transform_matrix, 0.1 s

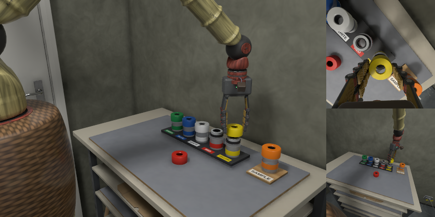R 733 -206 992, 1 0 -100, 76 -65 1, 57. Base. Camera -14 -751 1360, 58 75 -31, 78 -62 -3
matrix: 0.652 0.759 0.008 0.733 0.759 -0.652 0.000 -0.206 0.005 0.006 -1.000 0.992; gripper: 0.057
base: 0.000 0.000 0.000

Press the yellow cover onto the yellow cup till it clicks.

matrix: 0.652 0.758 0.007 0.733 0.758 -0.652 0.000 -0.205 0.005 0.005 -1.000 0.992; gripper: 0.048
